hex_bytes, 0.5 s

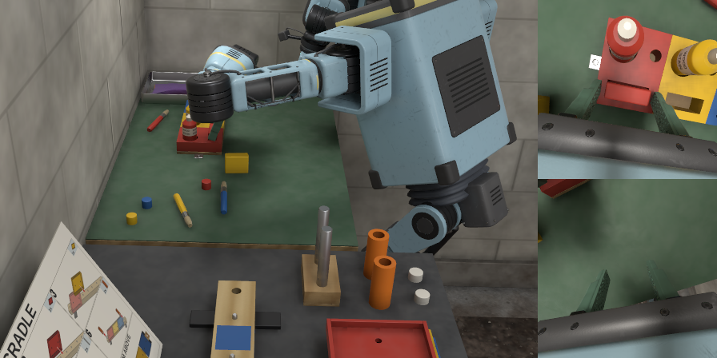R 101 756 1776, -26 97 4, 15 0 99, 54. L -122 843 1702, -35 94 0, 0 0 100, 72. Base. Camera 898, 2 50 86, 100 -3 0

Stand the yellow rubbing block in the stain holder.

8008008008008008008178557F464A8077F37E54E9800800800
